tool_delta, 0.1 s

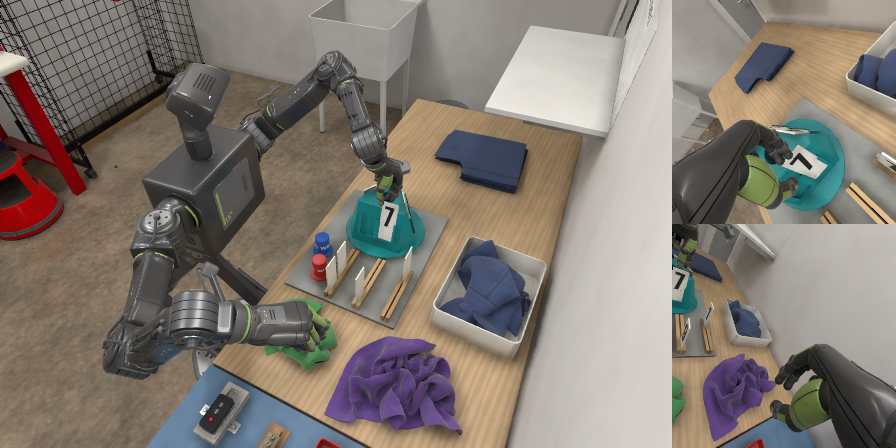R -83 699 420, 25 97 7, 93 -26 28, 21, tips 15 29 124, 23 65 125, 6 65 125, -10 40 66, -22 40 59. L 107 811 916, -13 98 -12, -67 -18 -72, 24, tips 15 -28 124, 23 -66 125, 7 -66 125, -10 -41 65, -21 -39 59. Base. Camera 1020, -3 70 71, 100 4 0

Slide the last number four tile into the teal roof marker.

R499499500500500500501t500500500i500500500m500501500r500499500l500500500 L500555509505495535501t500500500i500500500r500500501l500500500 B500500500
